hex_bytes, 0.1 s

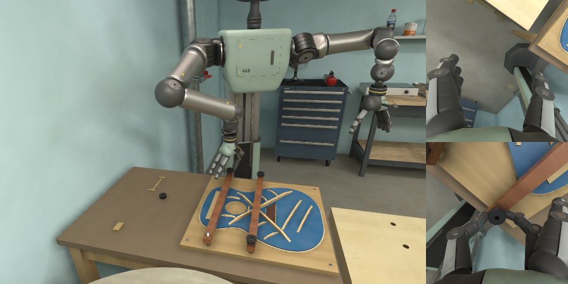R 62 593 1012, 0 100 0, -81 0 -58, 27, tips 0 -23 144, 23 95 136, 0 21 146, -23 95 136. L 645 394 982, 0 100 1, -98 1 -17, 126, tips 0 76 145, 23 -74 147, 0 -74 147, -23 -74 147. Base. Camera 670, -1 41 91, 100 3 0

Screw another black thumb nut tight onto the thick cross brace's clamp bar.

7FF8038057FC7FDA78E7D8008008008007F48098008008008007EC80B800800800800800800000800800800800800800800800800800800800800800800
